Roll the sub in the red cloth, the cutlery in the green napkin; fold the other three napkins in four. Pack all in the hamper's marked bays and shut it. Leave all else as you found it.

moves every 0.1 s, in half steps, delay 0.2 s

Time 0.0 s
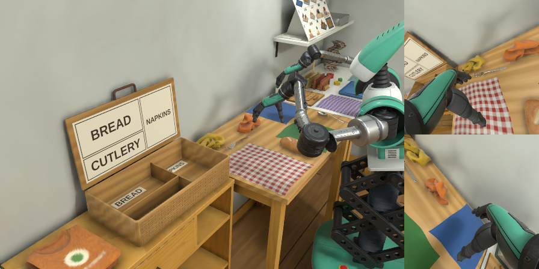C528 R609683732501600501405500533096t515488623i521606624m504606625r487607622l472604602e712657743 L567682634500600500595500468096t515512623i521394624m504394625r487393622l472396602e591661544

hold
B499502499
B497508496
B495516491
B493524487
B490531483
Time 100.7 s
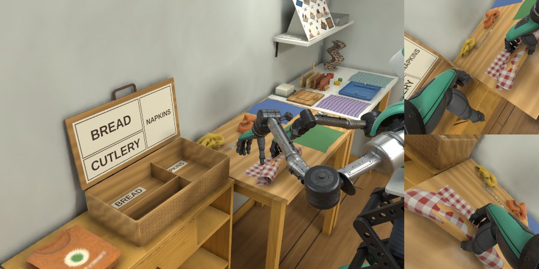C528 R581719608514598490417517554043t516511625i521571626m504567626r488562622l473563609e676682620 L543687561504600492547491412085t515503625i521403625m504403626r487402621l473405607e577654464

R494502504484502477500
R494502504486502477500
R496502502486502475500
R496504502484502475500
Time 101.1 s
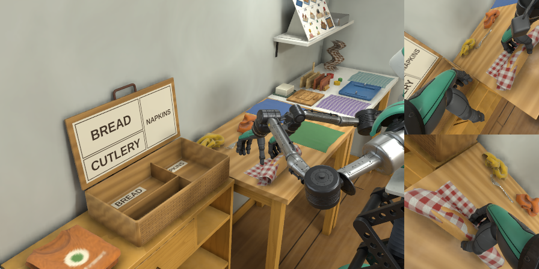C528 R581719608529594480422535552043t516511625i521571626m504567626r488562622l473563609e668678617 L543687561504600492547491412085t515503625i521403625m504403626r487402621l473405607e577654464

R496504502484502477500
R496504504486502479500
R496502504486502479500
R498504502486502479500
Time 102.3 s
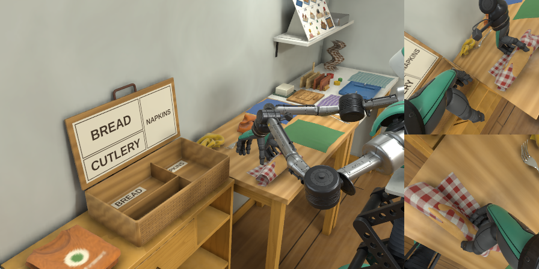C528 R580721608562564455448576538043t516511625i521571626m504567626r488562622l473563609e645658607 L543687561504600492547491412085t515503625i521403625m504403626r487402621l473405607e577654464

Rt500510500i500495499m500496499
hold
hold
hold
R500498500t500509499i500496499m500497499r500500499l500501500e496490506
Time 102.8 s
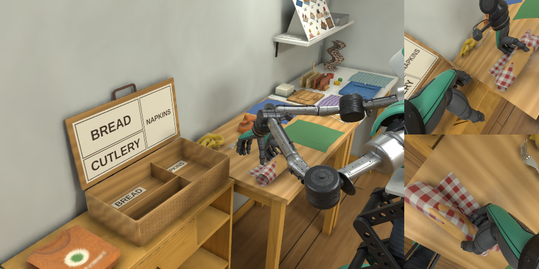C528 R580721609561565455448576538043t516510625i521571626m504567626r488562622l473563609e646658607 L543687561504600492547491412085t515503625i521403625m504403626r487402621l473405607e577654464

R498496502t499504500i500503500m500505500r500509501l499508501e496488506
Rt499496500i500514500m500516500r500522501l499523501e496490504
R498496502t499491500i500519500m500521500r500526499l497527499
R496494502i500516499m500518499l500516497
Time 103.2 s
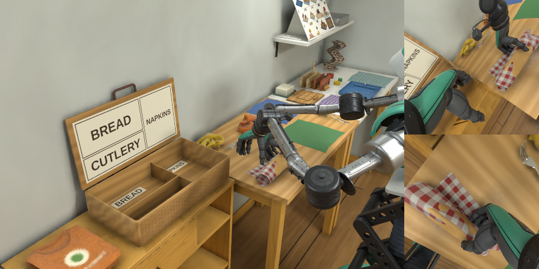C528 R580720609562565455448576538053t515509625i521579626m504576626r487578623l471581611e645656608 L543687561504600492547491412085t515503625i521403625m504403626r487402621l473405607e577654464

R496496504i500514499m500516499r500509499l502508497
R494498506i500512498m500514498r500505500
R491498511502500502500i500511499m500512499e496488502
R487498513504500504500i500510499m500510499r500501500e496484502
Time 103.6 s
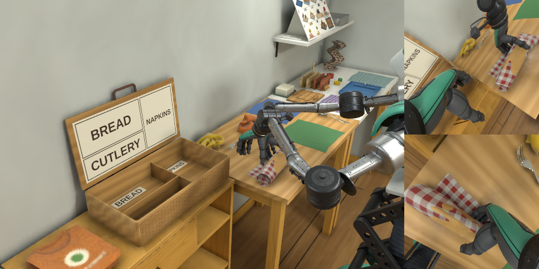C528 R579718610561565455447576538072t514502625i521590625m504591625r487592622l473590609e644654607 L543687560504600492547491412085t515503625i521403625m504403626r487402621l473405607e577654464

R487496515504500506500m500508500e494484500
R487492515502502506500i501508499e494484496
R487490515504502506500e498490504
R489486515509500511500i500503499m500501500r500499500e521508539
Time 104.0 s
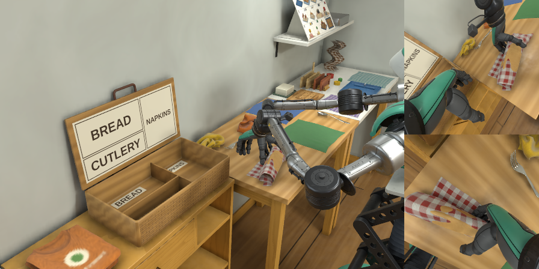C528 R576717612559569457445573541079t514502625i521596625m504597625r487593622l473591609e643651607 L543687561504600492547491412085t515503625i521403625m504403626r487402621l473405607e577654464

R495480512513500519500i500497501m500496501e545526567
R503476512516500523500i500494501m500494501e555530570
R505472512516500523500i500494501m500494501e550522558
R505470512516500523500m500497500
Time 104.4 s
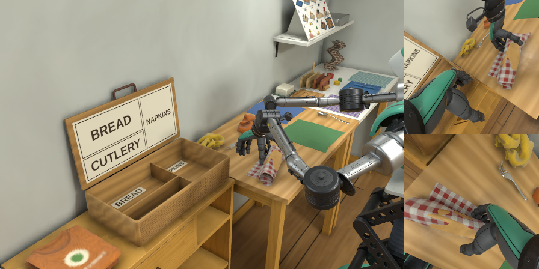C528 R574714616550579464437562547078t514502625i521595625m504595625r487592622l473591609e650654618 L543687561504600492547491412085t515503625i521403625m504403626r487402621l473405607e577654464

R503466514516500523500
R503464518516498525500
R504464522518494529500
R506460528518492531500
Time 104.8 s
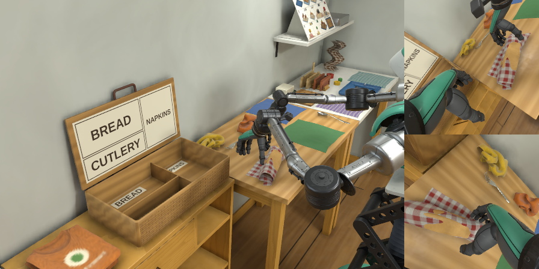C528 R574707620533591476426541553075t514502625i521592625m504592625r487592622l473591608e659657628 L543687561504600492547491412085t515503625i521403625m504403626r487402621l473405607e577654464

R508458533518492531500
R509456537518492531500
R509458537518492529500
R508470525513494519500
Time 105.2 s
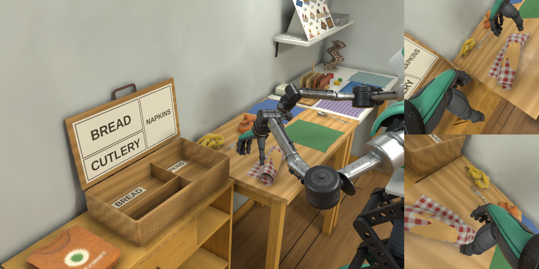C528 R575700626515598490417518553075t514502625i521592626m504592625r487592622l473591608e670657636 L543687561504600492547491412085t515503625i521403625m504403626r487402621l473405607e577654464

hold
hold
hold
R502508474505498510500t501494500i500506500m500506500r500506500l499507497
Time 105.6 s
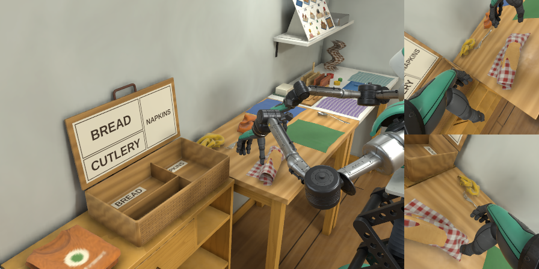C528 R576696630507600496415508551075t514502625i521592626m504592625r487592622l473591608e675657639 L543687561504600492547491412085t515503625i521403625m504403626r487402621l473405607e577654464

R504516450509494519500t501493500r500507500e520516503
R505522437512490523500l499507497
R506522441512490523500
R504526450510490523500
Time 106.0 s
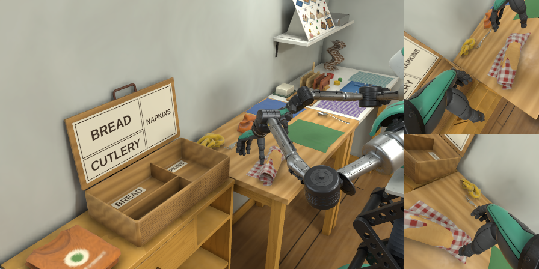C528 R576699621494600503412494547087t515495625i521598625m504598625r487599622l472597606e678660639 L543687561504600492547491412085t515503625i521403625m504403626r487402621l473405607e577654464

R503526456510490523500
R502526468512492523500
R502528476512492523500
R501528484507494516500
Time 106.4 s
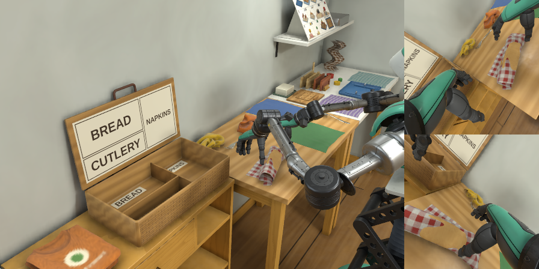C528 R575705613477597511412475540088t515495625i521598625m504598625r487599622l472598606e683666638 L543687561504600492547491412085t515503625i521403625m504403626r487402621l473405607e577654464

R499530490503498508500
R496532494500500504500
R496534496500500504500
R496534496e502510494
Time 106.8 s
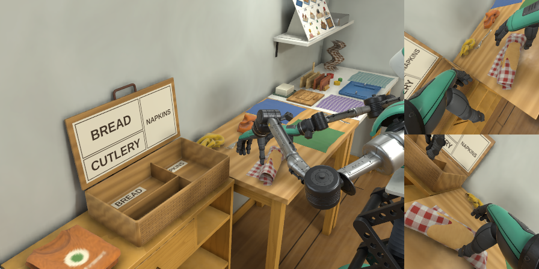C528 R575710611472595513413469538088t515495625i521598625m504598625r487599622l472598606e685670636 L543687561504600492547491412085t515503625i521403625m504403626r487402621l473405607e577654464

R496536498502500504500e500508494
R496536500e501512492
R496536500500500504500
R498522500500500502500
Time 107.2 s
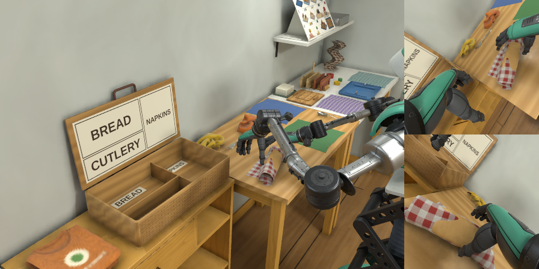C528 R574719611469594514413466537088t515495625i521598625m504598625r487599622l472598606e685673634 L543687561504600492547491412085t515503625i521403625m504403626r487402621l473405607e577654464

hold
R500500500
hold
Rt500502500i500498500m500497500r500498500l500497501
Rt500504500i500495500m500495500r500496500l500495502
Rm500495500l500495502
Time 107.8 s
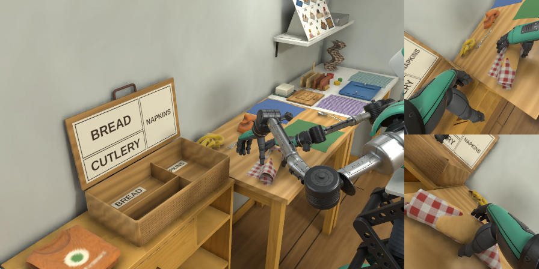C528 R574721611469594514414466537086t515496625i521597626m504597625r487599622l472596606e685674633 L543687561504600492547491412085t515503625i521403625m504403626r487402621l473405607e577654464

Rt500503500i500496500m500495500r500496500l500494501
Rt500503500i500496500m500495500r500496500l500495501
Rt500503500i500496500m500495500r500496500l499498500
Rt499503500i500496500m500495500r500496500l499502499
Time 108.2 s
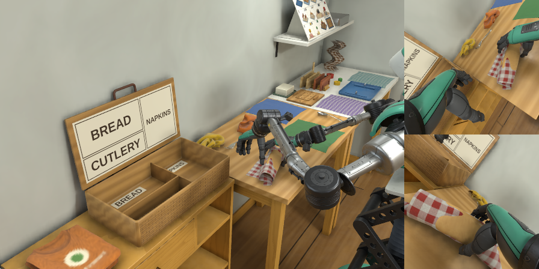C528 R574721611469594514414466537076t516500625i521592626m504591625r487594622l473586610e685674633 L543687561504600492547491412085t515503625i521403625m504403626r487402621l473405607e577654464

Rt499503500i500496500m500495500r500496500l499503498
Rt500503500i500495500m500495500r500496500l499503498
Rt500503500i500495500m500495500r500496500l499506498
Rt500503500i500495500m500495500r500495500l499508498
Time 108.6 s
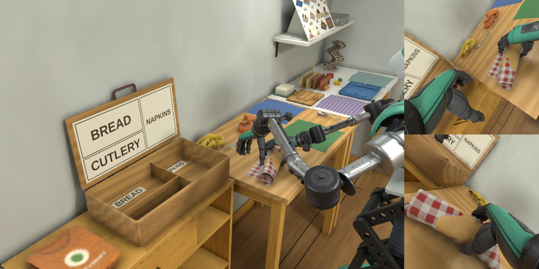C528 R574721611469594514414466537066t515504625i521586625m504584625r488588622l473582611e685674633 L543687561504600492547491412085t515503625i521403625m504403626r487402621l473405607e577654464

Ri500495500m500495500r500495500
Rt500504500i500495500m500495500r500495500
Ri500495500m500494500r500495500
Rt499500500i500495500r500495500
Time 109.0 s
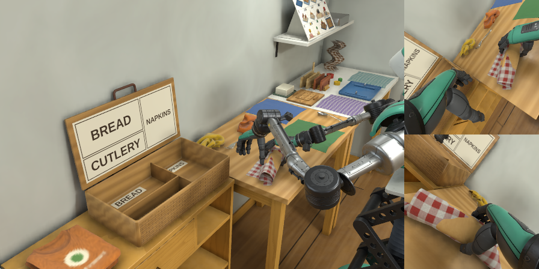C528 R574721611469594514414466537063t515503625i521581626m504582626r488583622l472589609e685674633 L543687561504600492547491412085t515503625i521403625m504403626r487402621l473405607e577654464

Rt500501500i500495500m500494499r500495500
Rt500501500i500495500m500494499r500495500
Ri500494499m500494499r500494499
Ri500494500r500494499
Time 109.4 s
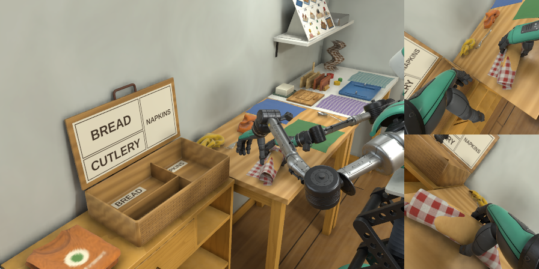C528 R574721611469594514414466537063t515500624i521578626m504578626r487579622l472590609e685674633 L543687561504600492547491412085t515503625i521403625m504403626r487402621l473405607e577654464

Ri500494500m500494500r500494500
Rt499503501
Ri500493500m500494500r500494500
Rt499503500i500492499m500493499r500493499
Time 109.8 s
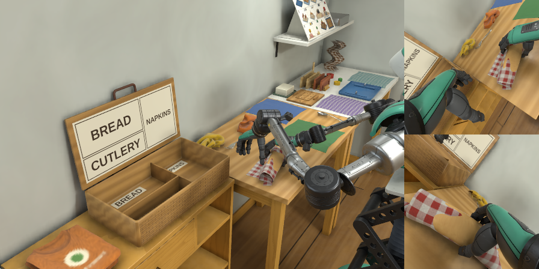C528 R574721611469594514414466537063t516497624i521575626m504575626r487575622l472590609e685674633 L543687561504600492547491412085t515503625i521403625m504403626r487402621l473405607e577654464

Rt499503500i500492499m500493499r500493499
Ri500496499m500496499r501493499
Rt498509501i500495499m500497499r501492499
Rt498512502i500493499m500497499r501497499
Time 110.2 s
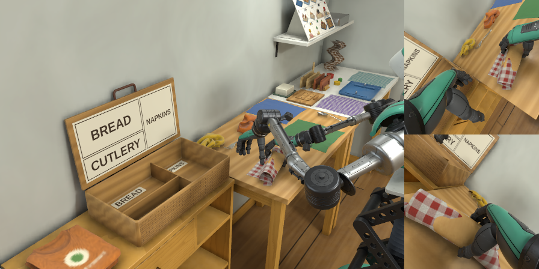C528 R574721611469594514414466537062t517494624i521571626m504572626r487571622l472590609e685674633 L543687561504600492547491412085t515503625i521403625m504403626r487402621l473405607e577654464

Rr500496499
hold
Rr500497499
hold
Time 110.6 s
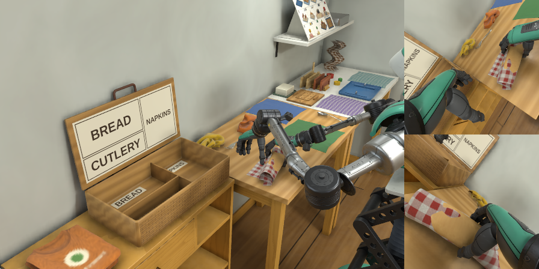C528 R574721611469594514414466537063t517494624i521571626m504572626r487571622l472590609e685674633 L543687561504600492547491412085t515503625i521403625m504403626r487402621l473405607e577654464

hold
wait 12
R496502502495502490500 L504504498504496502500
R494502500490504479500 L506510498506492506500
R492500499488504473500r501497499 L508512497508492505500
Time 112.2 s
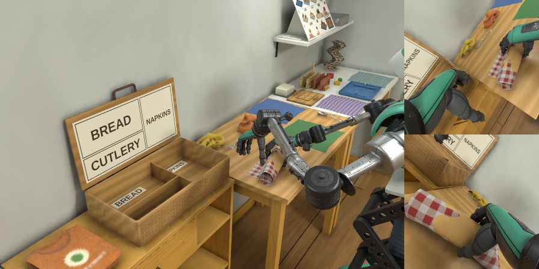C528 R574721611469594513414466537062t517494624i521571626m504572626r487571622l472590609e685674633 L543687561504600493548492412085t515503625i521403625m504403626r487402621l473405607e577654463

R492500499488504473500 L510512497508492505500
R494498500490504475500r500498499 L512512497510492505500
R494498498488504475500 L516512499510492505500
R494498498488504473500 L516512499508492505500
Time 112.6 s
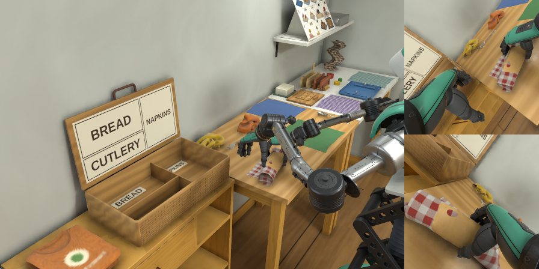C528 R573721611487599506411486542063t516493624i521571626m504572626r488571622l472590609e677670632 L545690560500600499553499415085t515503625i521403625m504403626r487402621l473405607e579654458

R494498500488506473500r500499500 L516512499508492505500
R496500500488506473500 L518512501509490507500
R498500500486506473500 L522512502509490507500
R500500498486506473500e465480487 L526512504508492505500
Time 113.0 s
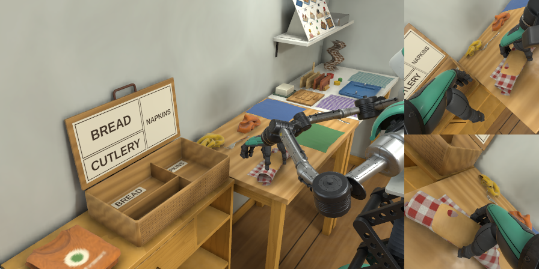C528 R572721610507600497412508546062t516494624i521571626m504572626r487572622l472590609e670668629 L547692560496600505558507419085t515503625i521403625m504403626r487402621l473405607e582654454

R500500498486506475500 L529512506508492505500
R502500498486506473500 L531512510509490507500e506506496
R504500496484504473500 L531512512509490507500
R504500496484504473500 L529510514509490507500
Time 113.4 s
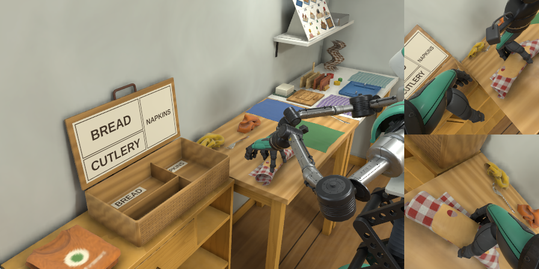C528 R573721609525596485417529548062t516494624i521571626m504572626r487572622l472590609e662664626 L553695562491599511563515424085t515503625i521403625m504403626r487402621l473405607e583655452

R504502496486506473500 L531512514508492505500
R504502498486506475500 L529510514506492506500
R504502498486504475500 L527510514504490506500
R504502498484504477500 L527510516507490508500
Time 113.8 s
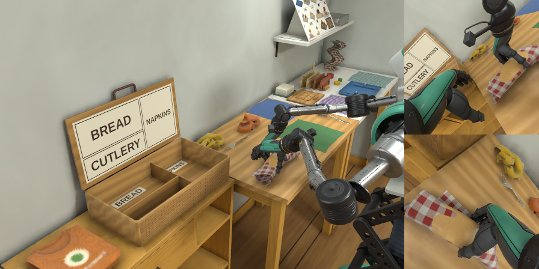C528 R575721608544585472428552546062t516494624i521571626m504572626r487572622l472590609e655661620 L559697565484597517567523430085t515503625i521403625m504403626r487402621l473405607e585659453

R504502496484504477500 L527510516507490508500
R506502496486504475500 L527510518504490506500
R506500496486504477500 L525508518504490506500
R508500497489504481500 L526510520504492506500
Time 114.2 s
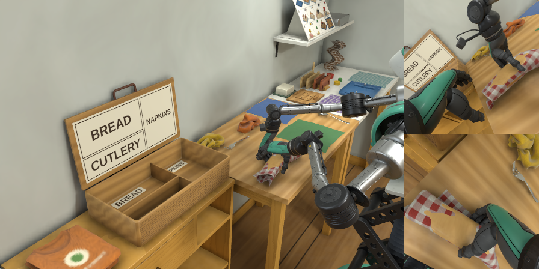C528 R576722607555574462438567541062t516494624i521571626m504572626r487572622l472590609e647656611 L564699568479596519571529436085t515503625i521403625m504403626r487402621l473405607e586666457

R508502499493504488500r500498499 L525508518504492506500
L517504513504494504500
R502502502500500498500
Rr500499500
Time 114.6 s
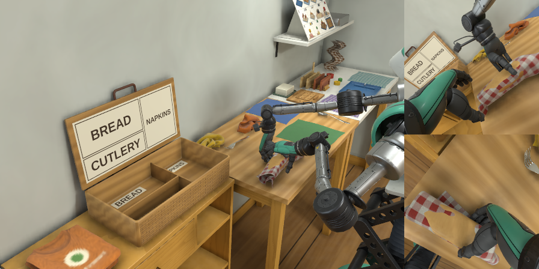C528 R577721606562565455448576538062t516494624i521571626m504571626r487571622l472590609e641650602 L569701572474594521573533441085t515503625i521403625m504403626r487402621l473405607e588672462

R502502500 L500500500
hold
hold
hold
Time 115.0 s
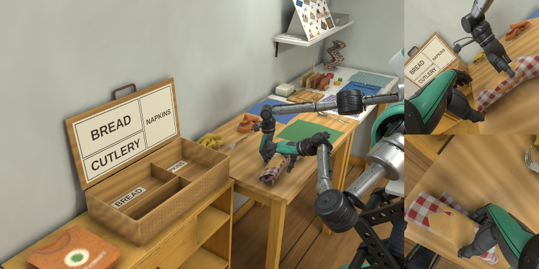C528 R577721606562564456448577538062t516494624i521571626m504571626r487571621l472590609e639649599 L569701572474594522574534442085t515503625i521403625m504403626r487402621l473405607e588673462

L497502520500496502500
L497504540500492504500
L500508550500490502500
L501510546502490502500
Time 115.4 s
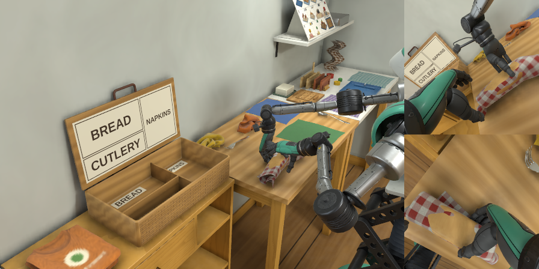C528 R577721606562564456448576538062t516494624i521571626m504571626r487571621l472590609e640649600 L569701576472594521575535444085t515503625i521403625m504403626r487402621l473405607e589676467

L501512538502490504500
L498514530502492504500e505514538
Re502502506 L498516524
L499520518
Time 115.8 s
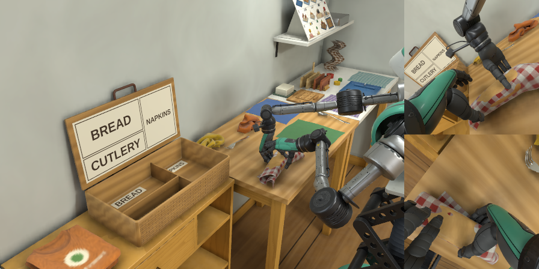C528 R577721606562564456448577538062t516494624i521571626m504571626r487571621l472590609e639649599 L569704584469593520578537449085t515503625i521403625m504403626r487402621l473405607e590681478

L501524516
L499528514
L499532512
L499536510
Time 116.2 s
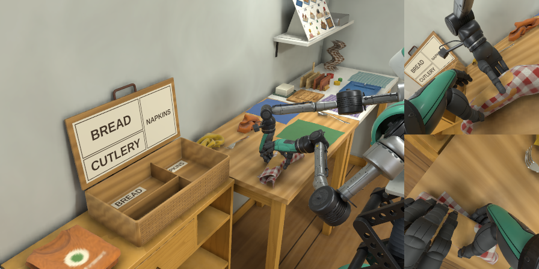C528 R577721606562564456448576538062t516494624i521571626m504571625r487571621l472590609e640649600 L568709588469593520578537450085t515503625i521403625m504403626r487402621l473405607e591683481

L498538506
L500538504
L502526502
hold
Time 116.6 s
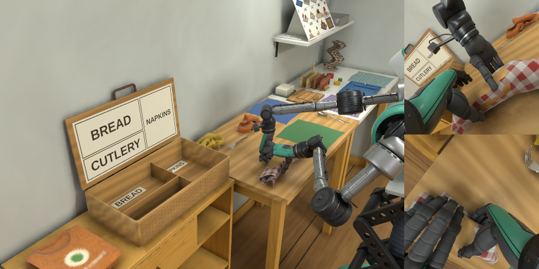C528 R577721606562564456448576538062t516494624i521571626m504570625r487571621l472590609e640649600 L568717590469593520578537450085t515503625i521403625m504403626r487402621l473405607e593685481

hold
L500498500500498500500
hold
hold
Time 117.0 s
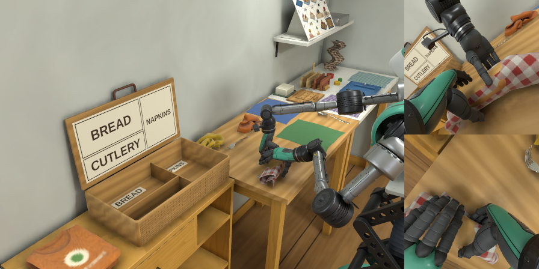C528 R577721606562564456448577538062t516494624i521571626m504571625r487571621l472590609e640649600 L568718590469593520578537450085t515503625i521403625m504403626r487402621l473405607e594686482

Lt500498500i500504501m500502500r500504500l500504502
Lt500496500i500506501m500504500r500506500l500506502
Lt500496500i500505500m500504500r500506500
Lt500496500m500504500r500506500l500504501
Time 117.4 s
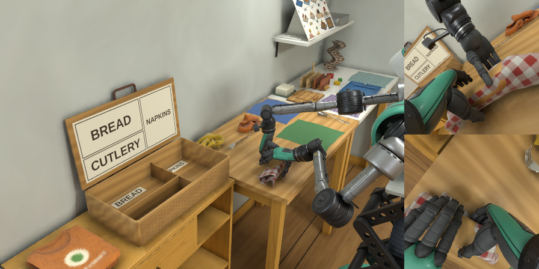C528 R577721606562564456448577538062t516494624i521571626m504571625r487571621l472590609e640649600 L568718590468593520578537450080t515501625i521407626m504405626r487406621l473409608e594686482

Lt500496500i500503500m500504500r500506500l500506500
Lt500496500i500504500m500505500r500506500
Lt500496500i500504500m500505500r500505500l500504500
Lt500496500i500504500m500505500r500505500l500505500
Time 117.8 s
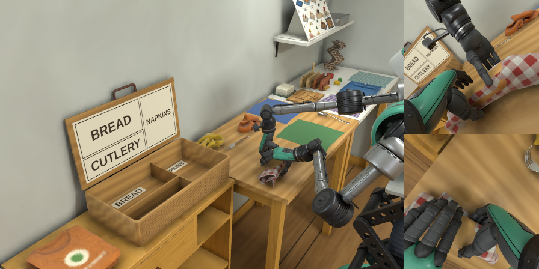C528 R577721606562564456448577538062t516494624i521571626m504571625r487571621l472590609e640649600 L568718590468593520578537450070t515496625i521412626m504410626r488414621l473416609e594686482

Lt500496500i500504500m500505500r500505500l500505500
Lt500496500i500504500m500505500r500505500l500505500
Lt500496500i500504500m500505500r500505500l500505500
Lt500496500i500505500m500505500r500505500l500505500
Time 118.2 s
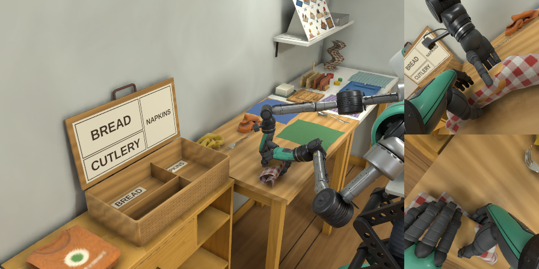C528 R577721606562564456448577538062t516494624i521571626m504571626r487571622l472590609e640649600 L568718590468593520578537450060t515492625i521417626m504417626r488420621l473422609e594686482

Lt500496500m500506500r500505500l500505500
Li500505500m500506500r500505500l500505500
Lt500499500i500505500m500506500r500505500l500505500
L500500500t500499500i500505500m500507499r500505500l500505500
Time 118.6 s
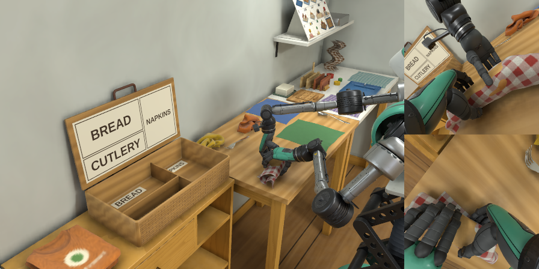C528 R577721606562564455448577538062t516494624i521571626m504571626r487571622l472590609e640649600 L568718590468593520578537450058t515493625i521420626m504422626r488426621l473430609e594686482

Lt500499500i500505500m500507499r500505500l500505500
Li500505500m501507499r500505500l500505500
Lt499498500i500506499m501507499r500505500l500505500
Li500506499m500507499r500505500l500505500
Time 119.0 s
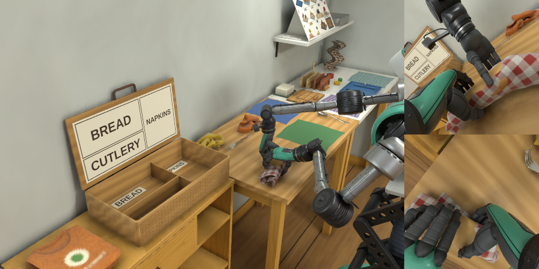C528 R577721606562564456448577538062t515494624i521571626m504571626r487571621l472590609e640649600 L568718590468593520578537450058t516497624i521423626m504426626r487432622l472436609e594686482

Lt499497500i500506499m500502499r500505500l500505500
Li500505500r500506500l500505500
Lt498496500i500505500r500506500l500505500
Li500505500r500501499l500505500
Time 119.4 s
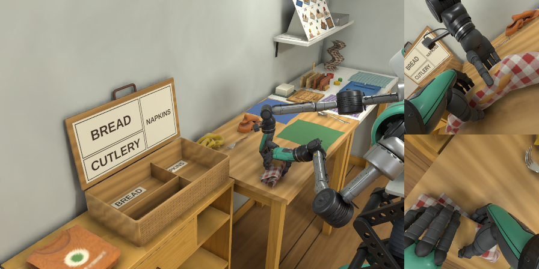C528 R577721606562564456448577538062t515494624i521571626m504571626r487571621l472590609e640649600 L568718590468593520578537450057t517499624i521425626m504428625r487436623l472443609e594686482

Li500506500l500505500
Lt498493501i500503500m500501500r501497499l499493501
Lt499489501i500506499m500503500l501484500
Lt499488500r500498500l501486499
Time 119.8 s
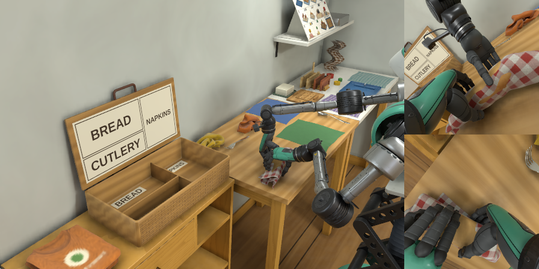C528 R577721606562564456448577538062t515494624i521572626m504571626r487570621l472590609e640649600 L568718590468593520578538450057t516499624i521424626m504428625r488434622l471442610e594686482

Lm500503499r500501500l501493499
hold
Li500508499m500504499
hold
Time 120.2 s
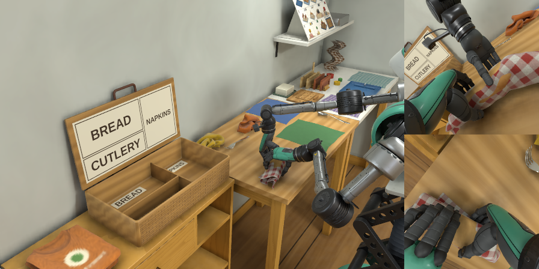C528 R577721606562564455448577538062t515494624i521572626m504571626r487570621l472590609e640649600 L568718590468593520578538450057t516498624i521424626m504428626r488434622l472432609e594686482

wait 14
Ri499496499m500500499r500502500l500501500
R500500502t500508501i500507500m500511500r500512501l500503499
R500498504t500504501i500520500m500522500r501517502l500506497
R498496506t500502500i500523499r501520500l500507497
